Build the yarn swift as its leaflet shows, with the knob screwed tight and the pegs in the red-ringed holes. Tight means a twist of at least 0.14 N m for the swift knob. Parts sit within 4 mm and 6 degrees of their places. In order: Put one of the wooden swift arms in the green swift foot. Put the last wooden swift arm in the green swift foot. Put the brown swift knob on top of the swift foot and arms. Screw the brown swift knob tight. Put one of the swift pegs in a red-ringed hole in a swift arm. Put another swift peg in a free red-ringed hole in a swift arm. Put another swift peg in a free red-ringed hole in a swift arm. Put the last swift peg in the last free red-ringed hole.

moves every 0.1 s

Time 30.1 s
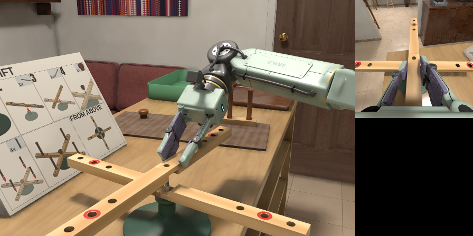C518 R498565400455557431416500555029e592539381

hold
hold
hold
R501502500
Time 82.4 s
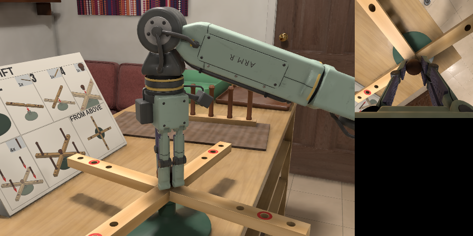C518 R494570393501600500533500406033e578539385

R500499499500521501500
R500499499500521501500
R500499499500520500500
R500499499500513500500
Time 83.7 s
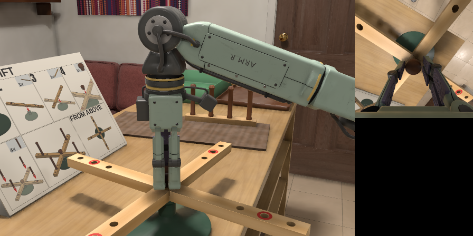C518 R494570393500600500504500400042e578539385

R500500500500468500500
R500500500500455500500
R500500500500448500500
R500500500500444500500
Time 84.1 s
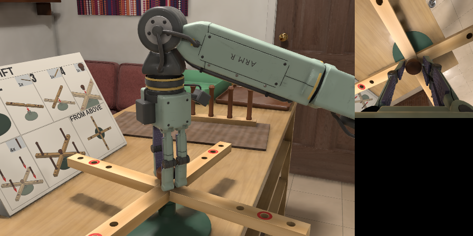C518 R494570393501600500557500418042e579539385

R500500500500444500500
R500500500500444500500
R500500500500444500500
R500500500500444500500
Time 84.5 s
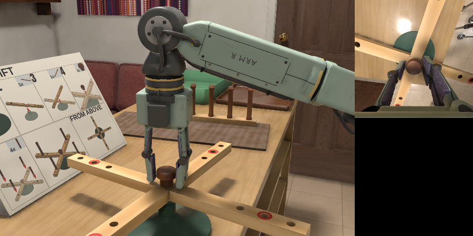C518 R494570393501600500599500485042e579538385

R500500499500445500500
R500500500500445500500
R500500500500446500500
R500500500500451500500
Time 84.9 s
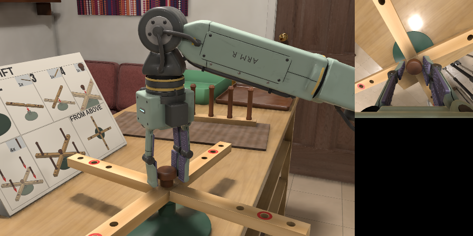C518 R494570393500600501581499559042e580536385

R500500499500459500484
R500500500500475500500
R500500500500490500500
R500500500
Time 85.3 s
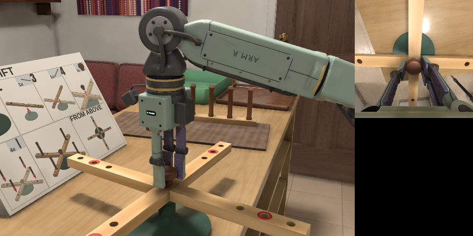C518 R494570393500600501552499585034e580535385

hold
hold
hold
R500500499500500500504
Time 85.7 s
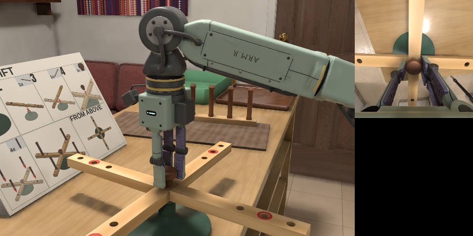C518 R494570393500600501552499585033e580535385

hold
hold
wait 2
R500500499500509500500
R500500499500517500500
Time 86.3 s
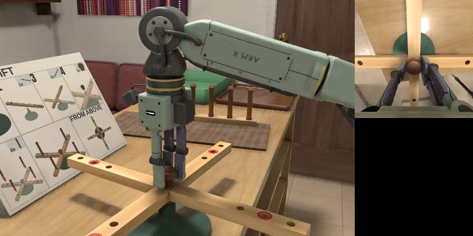C518 R494570393500600501558499581033e580536385

R500500499500521500500
R500500499500522500500
R500500499500522500500
R500500499500521500500
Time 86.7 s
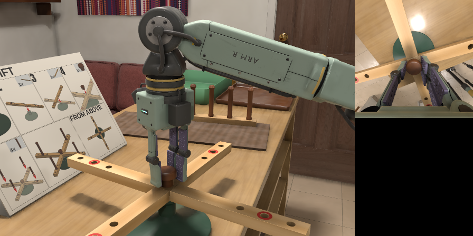C518 R494570393500600501580499560033e580536385

R500500499500516500500
R500500499500511500500
R500500499500508500500
R500500499500507500500
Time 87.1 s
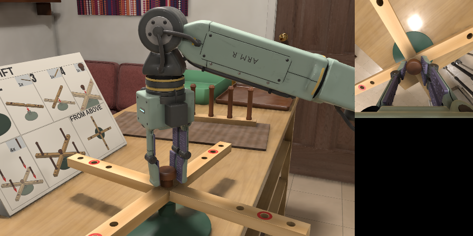C518 R494570393500600501588499548033e580536385

R500500499500507500500
R500500499500508500500
R500500499500513500500
R500500499500518500500
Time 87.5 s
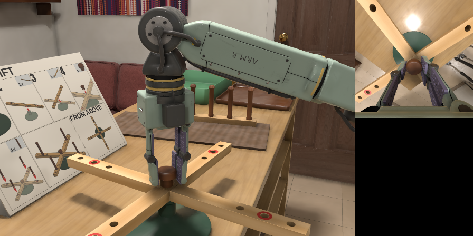C518 R494570393500600501594499534033e579537385

R500500499500521500500
R500500499500521500500
R500500499500522500500
R500500499500522500500
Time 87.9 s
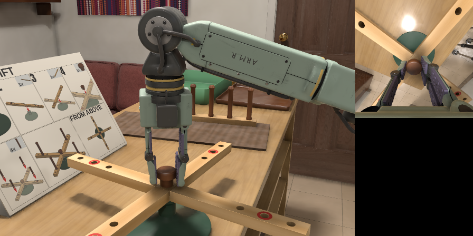C518 R494570393501600501600499504033e579537385

R500500499500521500500
R500500499500521500500
R500500499500522500500
R500500499500521500500
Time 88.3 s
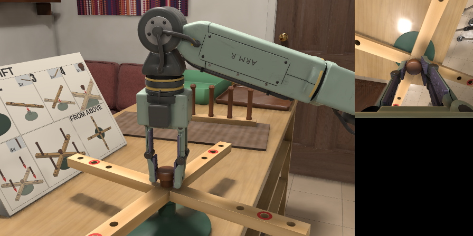C518 R494570393501600500597499475033e579538385

R500500499500521500500
R500500499500522500500
R500500499500522500500
R500500499500522500500
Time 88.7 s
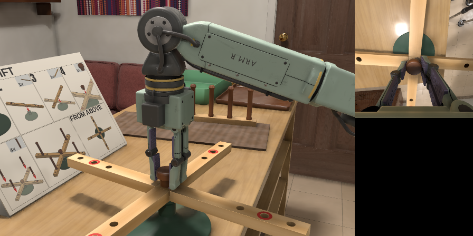C518 R494570393501600500585500447033e579538385

R500500499500521500500
R500500499500521500500
R500500499500522500500
R500500499500522500500
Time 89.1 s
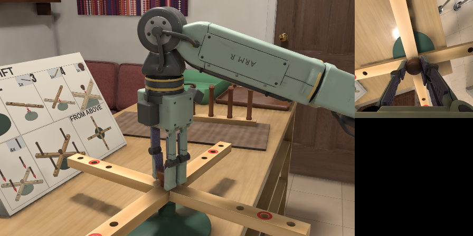C518 R494570393501600500565500424033e579539385

R500500499500521500500
R500500499500521500500
R500500499500522500500
R500500499500521500500
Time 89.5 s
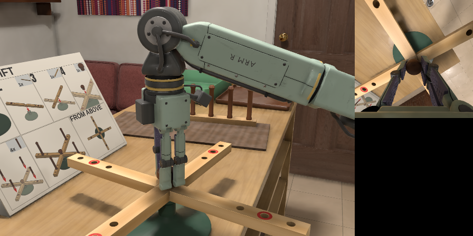C518 R494570393501600500540500408033e578539385

R500500499500522500500
R500500499500521500500
R500499499500521500500
R500499499500520500500
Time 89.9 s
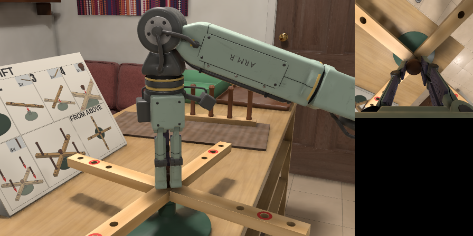C518 R494570393501600500512500401033e578539385

R500499499500513500500
R500499499500506500500
hold
hold
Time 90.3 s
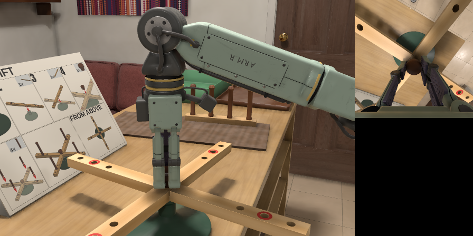C518 R494570393501600500503500400033e578539385

R500499499500500500515
R500499499500500500508
hold
R500500500
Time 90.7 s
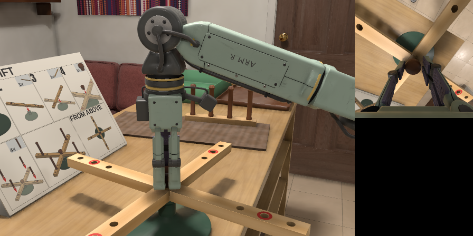C518 R494570393501600500504500400041e578539385

hold
hold
R500500500500485500500
R500500500500468500500
R500500500500455500500
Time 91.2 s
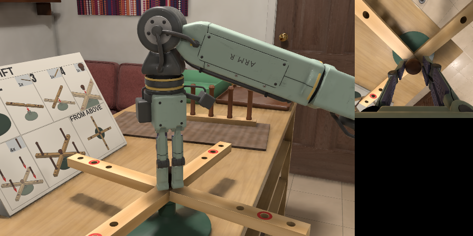C518 R494570393501600500532500405041e578539385

R500500500500448500500
R500500500500445500500
R500500500500444500500
R500500500500443500500
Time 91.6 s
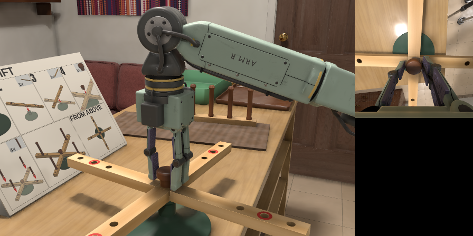C518 R494570393501600501589500455041e579538385

R500500500500444500500
R500500500500443500500
R500500500500444500500
R500500500500444500500
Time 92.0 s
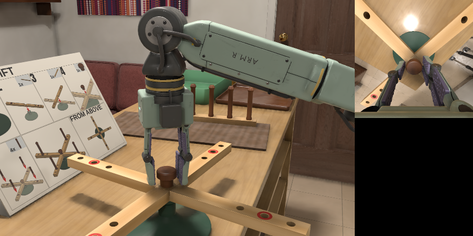C518 R494570393500600501594499533041e579537385

R500500500500445500500
R500500499500450500500
R500500500500460500485
R500500500500476500500
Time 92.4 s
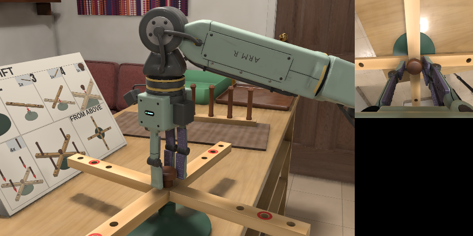C518 R494570393500600501555499584039e580535385

hold
hold
R500500499
hold
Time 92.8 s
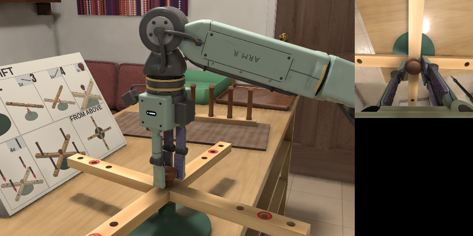C518 R494570393500600501552499585033e580535385

hold
R500500499499500500504
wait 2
R500500499500500500500
hold
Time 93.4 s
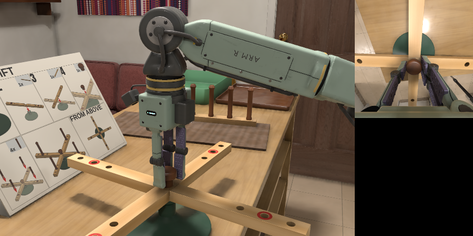C518 R494570393500600501552499585033e580535385

hold
R500500499500508500500
R500500499500517500500
R500500499500521500500
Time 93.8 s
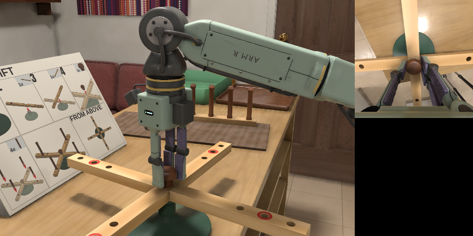C518 R494570393500600501564499577033e580535385

R500500499500521500500
R500500499500522500500
R500500500500498500500
hold
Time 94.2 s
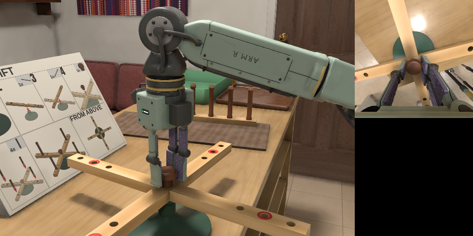C518 R494570393500600501571499570033e580536385

hold
hold
hold
R500500500500508500500
R500500500500514500500
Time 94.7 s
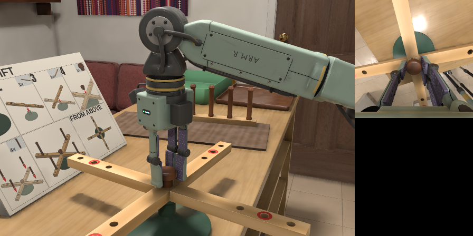C518 R494570393500600501573499568033e580536385

R500500500500512500500
hold
hold
R500500500500506500500
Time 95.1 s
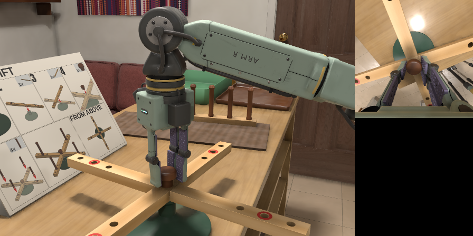C518 R494570393500600501579499561033e580536385

R500500500500510500500
R500500500500508500500
hold
hold
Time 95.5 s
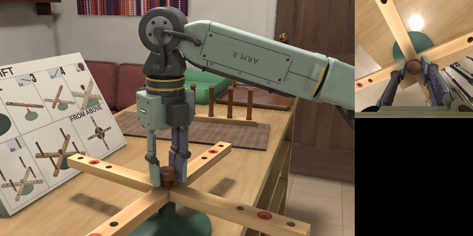C518 R494570393500600501584499554033e580536385

R500500500500501500514
R500500500500501500512
hold
hold
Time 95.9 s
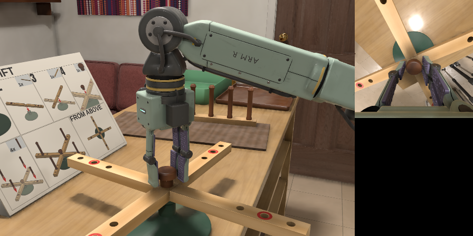C518 R494570393500600501585499553044e580536385

hold
hold
R500498500
R500486500
R501473502
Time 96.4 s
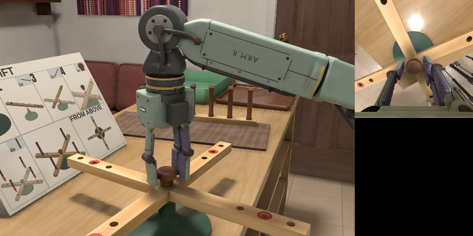C518 R494568393500600501585499553045e579535385

R507470513503501501503
R513475526505502502503
R519485538507504503497
R523493547509505503500
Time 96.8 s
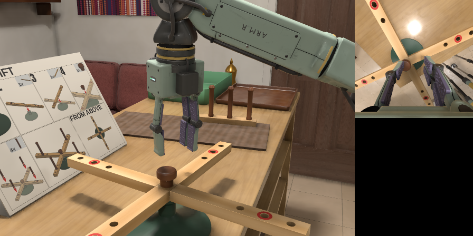C518 R499558402498600506586499551047e583531385

R525499551511505503500
R525499551511505503500
R525499551511505503500
R525498551511505503500
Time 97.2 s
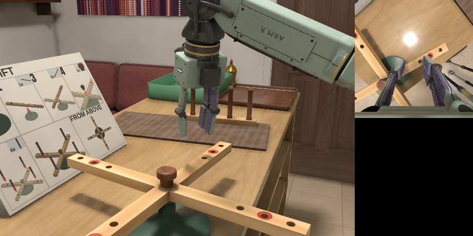C518 R509557423493598521590497544044e589534378

R525499551511505502500
R526499552511505502500
R526499551511505503500
R526498551511505503500
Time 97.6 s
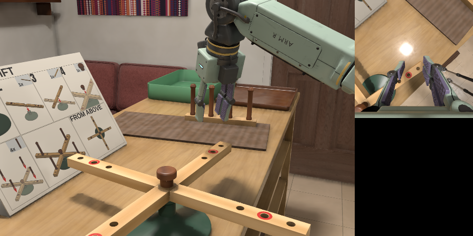C518 R520557444491593535593495537044e591539374

R525498551511505503500
R525498551511505503500
R526499552512505503500e496511499
R526498552511505503500
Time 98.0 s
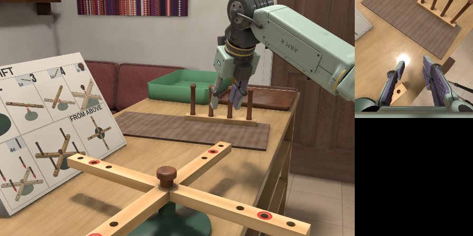C518 R530556464490587548595495530044e590543374

R525498551511505503500
R525498551511505503500
R525498551511505503500
R526499552511505503500
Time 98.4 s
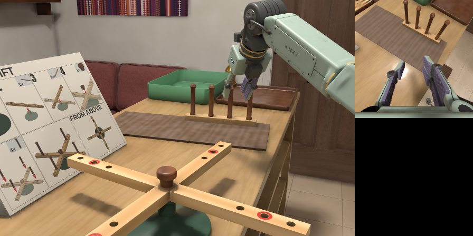C518 R541555485490579561597495523044e586546376

R526499552511505504500
R526498551511505504500
R527497552511505503500
R525498551511505503500
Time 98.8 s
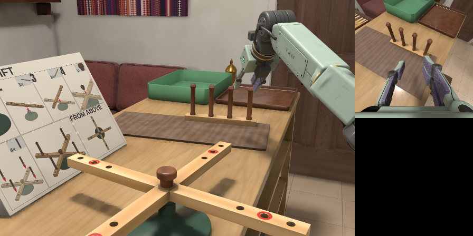C518 R552555506491569572599497516044e579547381

R524501551511505503500
R522504547510505503500e484496519
R515510536507503502500e488496516
R507515523
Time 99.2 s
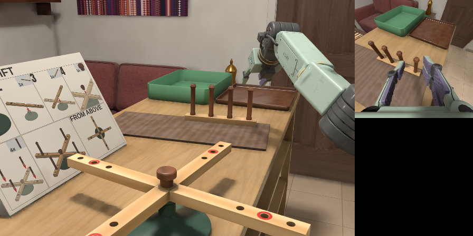C518 R560556524493559580600499509044e572545389

R502512511502501501500
R500505504
hold
R500500500
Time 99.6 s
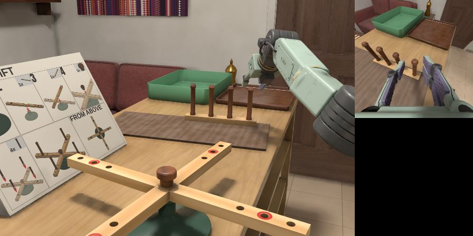C518 R561559527493558581600500509044e571546390

R500502501
R500513507
R500527513
R500538518
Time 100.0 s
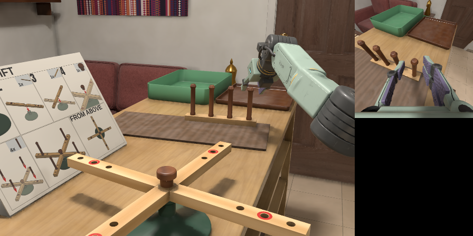C518 R561565530493558581600500508044e570547392

R499539519
R500534516
R500527512
R500514506500499500500
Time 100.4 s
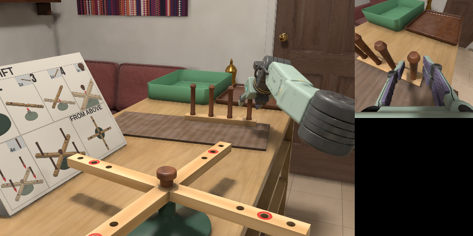C518 R561579537493558581600500508044e566549396

hold
hold
R499500500500500500460
R499500500500500500460
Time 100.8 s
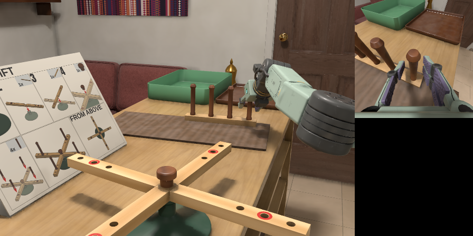C518 R561580537493558581600500509043e566549397

R500500500500500500460
R500500500500500500463
R500500500
hold
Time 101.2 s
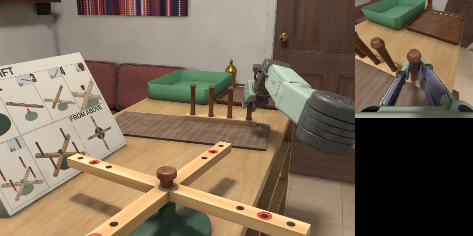C518 R561580537493558581600500509015e565549397

hold
hold
hold
hold
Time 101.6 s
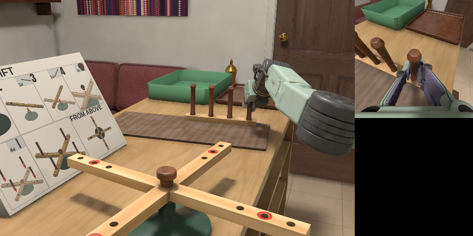C518 R561580537493558581600500509014e565549397

hold
hold
R500486500
R498474497500499500500
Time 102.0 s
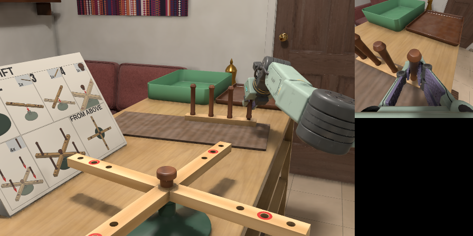C518 R561576537493558581600500509013e566548397

R491472484500495500500
R484479469500491500500
R478486457500488500500
R475490451500486500500
